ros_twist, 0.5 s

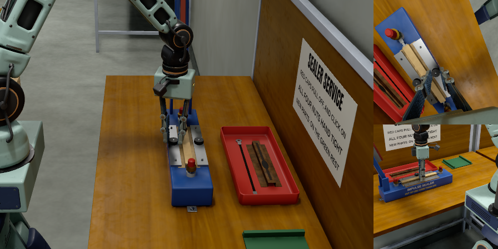R 428 207 94, 1 1 -100, -97 26 -1, 25. Base. Camera 324 -1057 806, 10 88 -47, 100 -9 4

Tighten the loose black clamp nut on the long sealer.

twist: {linear: {x: 0.000, y: 0.000, z: 0.000}, angular: {x: -0.01, y: 0.01, z: -0.38}}
gripper: {position: 0.000}
cmd_vel: {linear: {x: 0.000, y: 0.000}, angular: {z: 0.000}}
